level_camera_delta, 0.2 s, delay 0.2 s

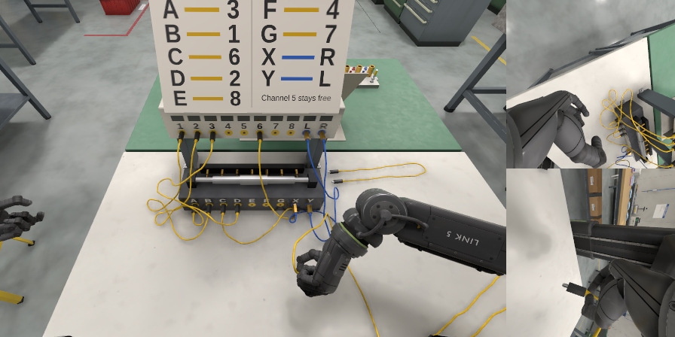R 84 497 117, -73 66 15, -7 15 -99, 0, tips 13 31 90, 16 44 92, 5 38 53, -9 36 47, -18 35 43. L -441 439 230, 92 16 36, 18 -98 0, 23, tips 14 -15 91, 14 -64 92, 6 -37 62, -8 -34 55, -18 -33 50. Base. Head 0 53. Camera 677, 0 80 61, 100 0 0

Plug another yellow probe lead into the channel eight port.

R480519538536477492501t503513493i503488492r500500500l501499501 L500500500500500500501t500501501i500500500m500500500r500500499l500500500 B500500500
